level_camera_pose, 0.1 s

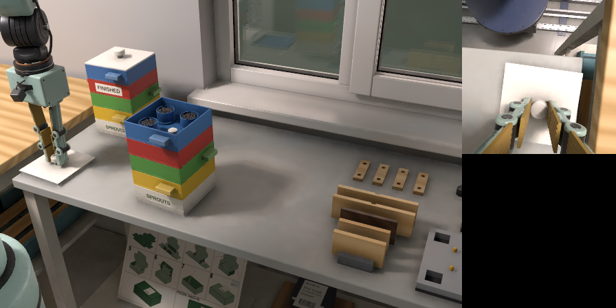R -482 698 1161, 0 100 0, -87 0 49, 28. Base. Camera 739, -2 52 85, 100 3 0
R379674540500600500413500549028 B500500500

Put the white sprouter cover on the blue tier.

R380669540500600500413500549022
